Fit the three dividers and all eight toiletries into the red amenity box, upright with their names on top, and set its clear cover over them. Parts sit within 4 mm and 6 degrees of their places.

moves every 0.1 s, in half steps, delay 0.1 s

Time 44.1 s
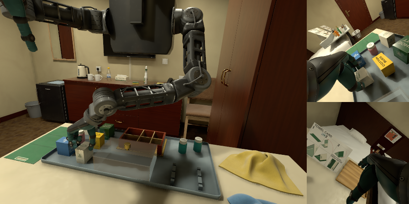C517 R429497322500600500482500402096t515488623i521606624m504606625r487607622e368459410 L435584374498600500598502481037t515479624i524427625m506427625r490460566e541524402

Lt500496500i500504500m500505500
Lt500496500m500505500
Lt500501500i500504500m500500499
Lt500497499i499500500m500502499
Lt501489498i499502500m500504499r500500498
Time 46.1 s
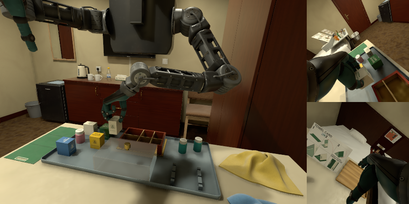C517 R429497322500600500482500402096t515488623i521606624m504606625r487607622e368459410 L466564398497600499598503481030t515475624i524431625m506431625r490458556e577520412

L582510567
L574520561
L551532544
L529538522
L509526507
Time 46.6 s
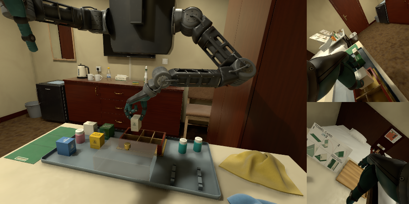C517 R429497323500600500482500402096t515488623i521606624m504606625r487607622e368459410 L482570411497600500598503481030t515475624i524431625m506431625r489457556e593514422

L503510501
hold
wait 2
L500500500501502502500
L502504499501504504500
L502508499
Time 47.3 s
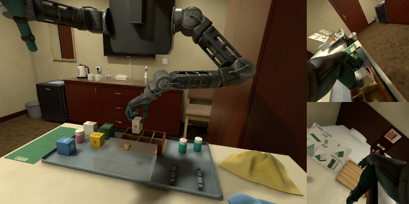C517 R429497322500600500482500402096t515488623i521606624m504606625r487607622e368459410 L482571411497600500598503480030t515475624i524431625m506431625r489457556e594513423

L500510500
L498512501
L500512500
L502512499
L502512499
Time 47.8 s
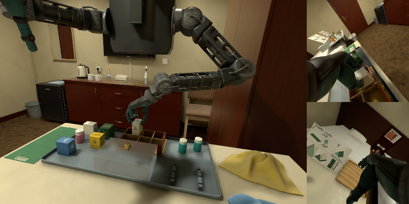C517 R429497322500600500482500402096t515488623i521606624m504606625r487607622e368459410 L482574411496600500598504479030t515475624i524431625m506431625r489457556e594514423

L502512499
L503510501
L504512501
L504512501
L502512499
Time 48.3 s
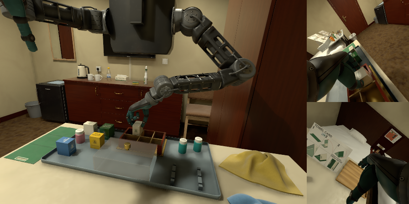C517 R429497322500600500482500402096t515488623i521606624m504606625r487607622e368459410 L483577411496600500598504479030t515475624i524431625m506431625r489457556e594514424

L500510500
L498510501
L500512500
L500512500
L500512500
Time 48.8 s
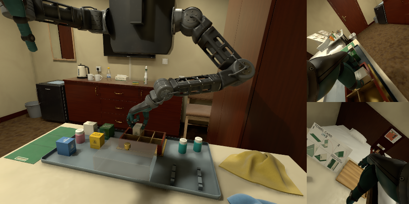C517 R429497322500600500482500402096t515488623i521606624m504606625r487607622e368459410 L483580411496600501598504479030t515475624i524431625m506431625r489457556e593515424

L500510500
L500510500
L500512500
L499510498
hold
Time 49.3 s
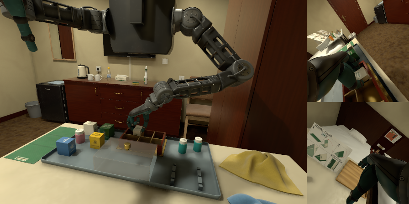C517 R429497322500600500482500402096t515488623i521606624m504606625r487607622e368459410 L483583411496600500598504479030t515475624i524431625m506431625r489457556e593515424

hold
L500500500
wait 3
Lt500486496i499507498m500508497
Lt500494499i499503500m500504499
Lt500501500i500499500m500499500
Lt500502500i500497500m500497500
Lt500503500i500496500m500496500
hold
L500498500t500503500i500497500m500497500
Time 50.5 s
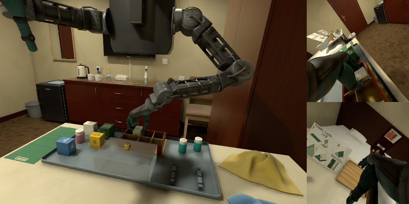C517 R429497322500600500482500402096t515488623i521606624m504606625r487607622e368459410 L483583411496600500598504479036t515479624i524427625m506428625r489457556e593515424

L500480500t500514500i500486500m500486500r500502505
L499456498i500487500r501503506
L489438493r501502508
L473434488
L442446478r500500504
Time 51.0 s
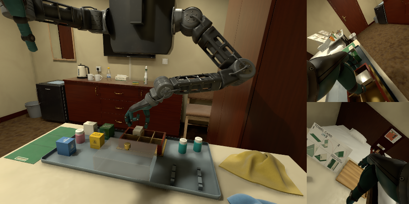C517 R430497322500600500482500402096t515488623i521606624m504606625r487607622e368459410 L482574410496600500598504479064t515492624i524414625m506414625r490460563e592514422

L415466464500498500500
L398484457499498498500
L394494456
L392500457
L394500456
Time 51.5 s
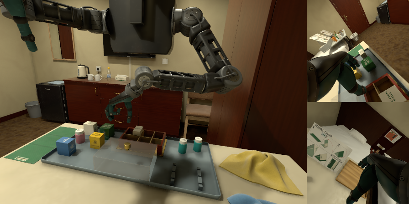C517 R429497322500600500482500402096t515488623i521606624m504606625r487607622e368459410 L458567401497600500598503480065t515493624i524413625m506413625r490460566e567524411

L394500456
L394500456498498501500
L394500456
L394500456
L401514458500498500500
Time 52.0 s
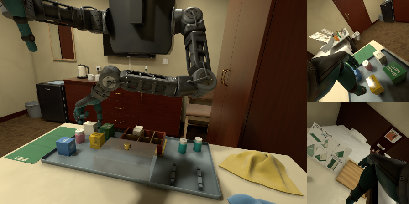C517 R429497322500600500482500402096t515488623i521606624m504606625r487607622e368459410 L430567389497600500598503480065t515493624i524413625m506413625r490460566e538524403

L411528463
L438542475
L468546486498500501500
L492536494
hold
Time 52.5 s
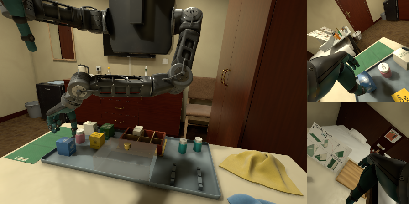C517 R429497322500600500482500402096t515488623i521606624m504606625r487607622e368459410 L413576382498600500598502481065t515493624i524413625m506413625r490460566e522522403

hold
hold
L500518500
L498534501e497498499
L499538503e497492491
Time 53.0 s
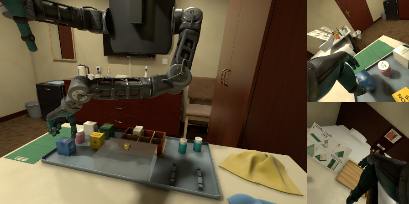C517 R429497322500600500482500402096t515488623i521606624m504606625r487607622e368459410 L413579382498600500598502481065t515493624i524413625m506413625r490460566e521522403

L500532500e500488487
L502520499e499492492
hold
L500500500
Lt500495500i500505500m500505500
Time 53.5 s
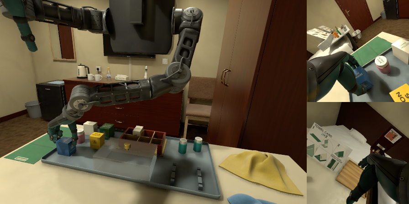C517 R429497322500600500482500402096t515488623i521606624m504606625r487607622e368459410 L413585382498600500598502481065t515493624i524413625m506413625r490460566e521520402

hold
Lt500495500i500505500m500505500
Lt500496500i500505500m500505500
Lt500496500i500505500m500505500
Lt500501500i501500500m501500500
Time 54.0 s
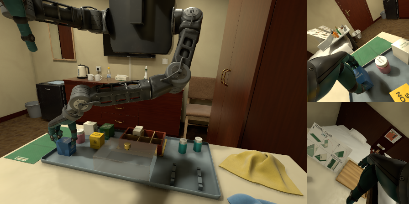C517 R429497322500600500482500402096t515488623i521606624m504606625r487607622e368459410 L413585382498600500598502481054t515488624i524420625m506420625r490460566e521520402

Lt500493500i500502500m500502500
Lt501486499i499505500m500505499r500500497
L500496500t501481497i499508499m499508498
L500474500t501483498r500500497
L499448498t501482498i499511499m500510498r500500497
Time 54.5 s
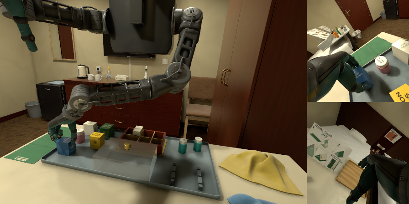C517 R429497323500600500482500402096t515488623i521606624m504606625r487607622e368459410 L413583382497600500598502481051t515486624i524420625m506420625r490460563e522520401

L504418499498504501500t501483497
L511402501500512500500r500500497
L532406508500522500500t501482497i499509499r500499497
L555426513500530500500
L577456520501536497500
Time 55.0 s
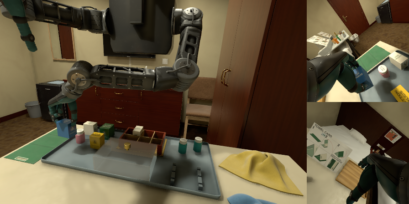C517 R429497322500600500482500402096t515488623i521606624m504606625r487607622e368459410 L419561384497600499594503467050t515486624i523421626m506421625r490459558e530516394

L586480521501540497500r500499498
L588494522502540499500
L586500521502540499500
L581502521502540499500r500499499
L577502520502540499500
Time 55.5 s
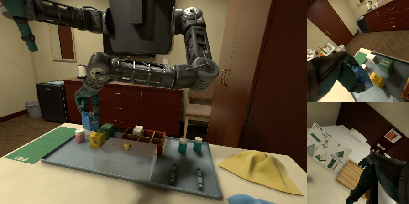C517 R429497322500600500482500402096t515488623i521606624m504606625r487607622e368459410 L441558389498600500577502436050t515486624i523421626m506421625r490458556e545515393

L577502520502540499500
L577502520502542499500e542486494
L575502521501540497500
L574500519501540497500
L574500519502540499500
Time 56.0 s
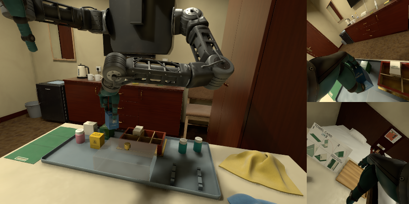C517 R429497322500600500482500402096t515488623i521606624m504606625r487607622e368459410 L461558395498600501549501413050t515486624i523421626m506421625r490457556e557512392

L577500520502540499500
L579502519499540498500
L579502519499540498500
L581500521502540499500
L586500523502538499500
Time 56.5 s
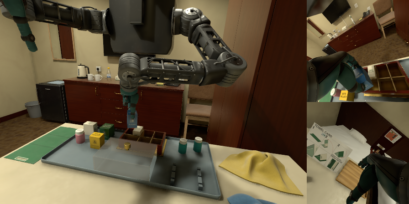C517 R429497322500600500482500402096t515488623i521606624m504606625r487607622e368459410 L482558400499600501515501401050t515486624i523421626m506421625r490457556e569508394

L591504524500538500500
L593510525499538498500
L586530523501534497500
L570550520501528497500
L544558512500516500500
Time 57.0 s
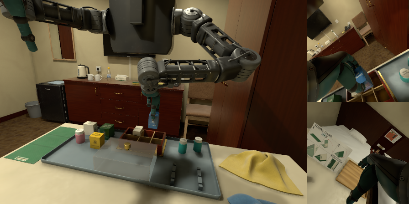C517 R429497322500600500482500402096t515488623i521606624m504606625r487607622e368459410 L505564406500600501484501401050t515486624i523421626m506421625r490457556e582505399

L519552506500506500500
L506532500
hold
hold
L500500500
hold
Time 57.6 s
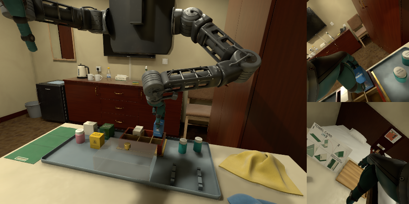C517 R429497322500600500482500402096t515488623i521606624m504606625r487607622e368459410 L507571407500600501481501402050t515486624i523421626m506421625r490457556e583506401

L498502501501500496500
L498502501500500494500
L496506501
L498510501
L500512500
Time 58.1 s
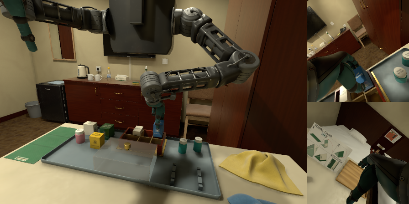C517 R429497322500600500482500402096t515488623i521606624m504606625r487607622e368459410 L507573407502600501481502402050t515486624i523421626m506421625r490457556e581507400

L500512500
L500512500
L501512502
L501510502
L500510500
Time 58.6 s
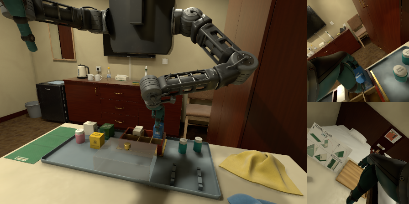C517 R429497322500600500482500402096t515488623i521606624m504606625r487607622e368459410 L507576407503600501481502402050t515486624i523421626m506421625r490457556e581508401

L499512498
L500512500
L500512500
L500512500e497498497
L500510500
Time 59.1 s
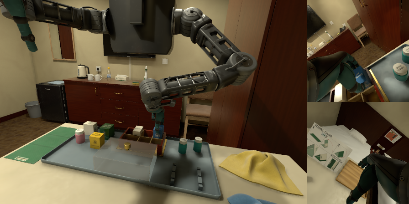C517 R429497323500600500482500402096t515488623i521606624m504606625r487607622e368459410 L507579407502600501481502402050t515486624i523421626m506421625r490457556e580509401

L500510500
L500512500
L500512500
L500512500
L500512500
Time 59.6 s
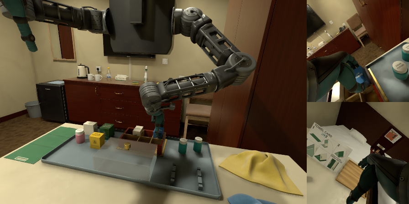C517 R429497322500600500482500402096t515488623i521606624m504606625r487607622e368459410 L507582407502600501481502402050t515486624i523421626m506421625r490457556e579509401

L500510500
L500510500
hold
hold
L500500500
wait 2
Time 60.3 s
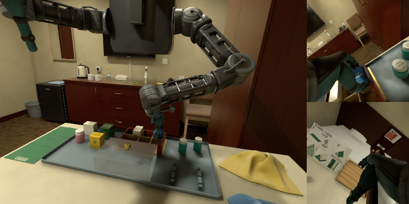C517 R429497322500600500482500402096t515488623i521606624m504606625r487607622e368459410 L507584407502600501481502402052t515487624i524421626m506421626r490457556e579510401

hold
Lt500484498i500508499m499507499
Lt500494500i500503500m500503500
Lt500501500i500499500m500499500
Lt500503500i500497500m500497500
Lt500504500i500496500m500496500
hold
Lr500501502
Lt500500499r500501505
Lt500502500i500496500m500496500r500501505
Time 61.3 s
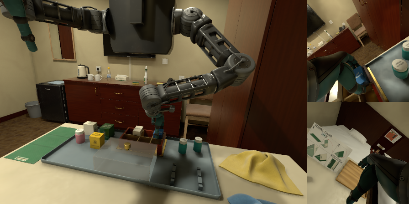C517 R429497322500600500482500402096t515488623i521606624m504606625r487607622e368459410 L507584407502600501481502402060t515491625i524417626m506417626r490458557e579510401

L500482500r500501506
L500458500m500497500r500501505
L497438499r500501504
L492430501
L468444505r500500501
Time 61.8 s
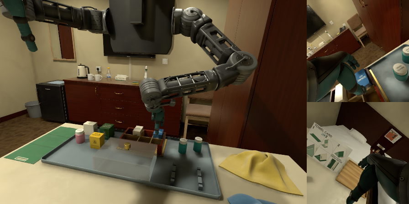C517 R429497322500600500482500402096t515488623i521606624m504606625r487607622e368459410 L507574407502600501481501402066t515493624i524413626m506413626r490459565e581507400

L439466508r500500501
L410484514
L396494517501500502500
L390500519
L390502519
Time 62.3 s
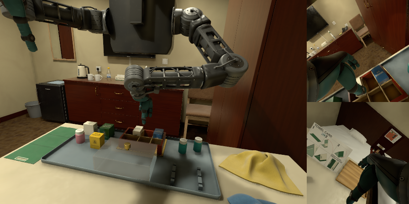C517 R429497322500600500482500402096t515488623i521606624m504606625r487607622e368459410 L487567410502600501481502402066t515493624i524413626m506413626r490460566e562513395

L389500517499500503500
L389500517
L389500517
L390500519
L406512516499500503500e412498507
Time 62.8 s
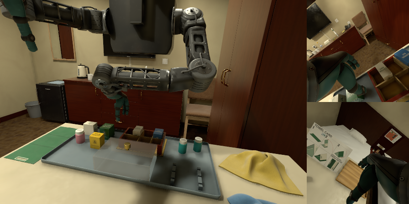C517 R429497322500600500482500402096t515488623i521606624m504606625r487607622e368459410 L458568415501600501481502402066t515493624i524413626m506413626r490460566e533516394

L428528512e432498511
L458542508
L480548505501500502500
L496536501
hold
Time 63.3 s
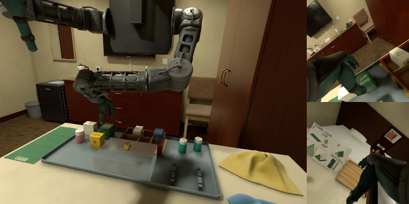C517 R429497323500600500482500402096t515488623i521606624m504606625r487607622e368459410 L444577417500600501481501402066t515493624i524413626m506413626r490460566e522517398

hold
hold
L500516500
L500530500501500502500
L498536501
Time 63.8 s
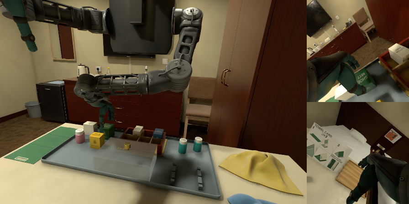C517 R429497322500600500482500402096t515488623i521606624m504606625r487607622e368459410 L444580417500600501481501402066t515493624i524413626m506413626r490460566e522518398

L500532500
L500520500
hold
hold
Lt500495500i500503500m500505500
hold
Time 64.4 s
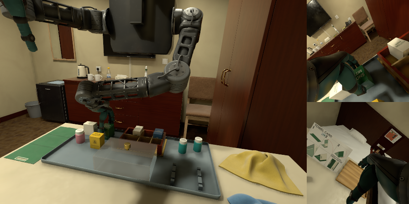C517 R429497322500600500482500402096t515488623i521606624m504606625r487607622e368459410 L444585417499600501481501402064t515492625i524413626m506414626r490460566e521519400

Li500504500m500505500
Lt500496500i500504500m500505500
Lt500496500i500504500m500505500
Li500504500m500501500
Lt500501500i500505500
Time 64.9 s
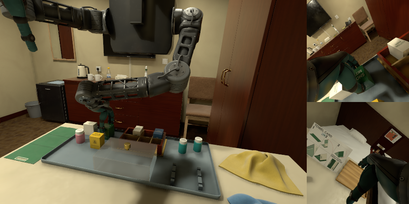C517 R429497322500600500482500402096t515488623i521606624m504606625r487607622e368459410 L444585417499600501481501402054t515488625i524419626m506420626r490460566e521519400

Lt500499500i500500499m500501500
Lt500493500i500502500m500505499r500500499
Lt501484498i499505499m500508498r500500497
L500496500t501481497i499508499m500509497
L500476500m500509498r500500497
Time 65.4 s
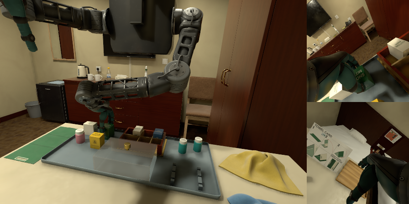C517 R429497322500600500482500402096t515488623i521606624m504606625r487607622e368459410 L444585417499600501481501402051t515486624i523420625m506421625r490459564e522519400

L500450500t501482497i500509499m500510498r500500497
L499422498
L502408499r500500497
L508418499
L522442497i499509499r500499497
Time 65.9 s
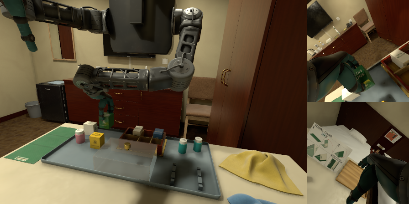C517 R429497322500600500482500402096t515488623i521606624m504606625r487607622e368459410 L445566417499600501481501402050t516486624i524421625m507421625r490459559e524515395

L552468491
L580488487e579496483
L600500484r500499498
L609502484
L613500484
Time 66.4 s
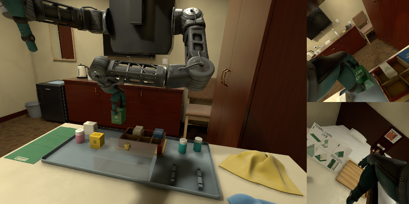C517 R429497322500600500482500402096t515488623i521606624m504606625r487607622e368459410 L465562413499600501481501402050t516486624i524421625m507421625r490458556e545514392

L612500482499500498500
L606500482
L597504486
L575516491
L551532493
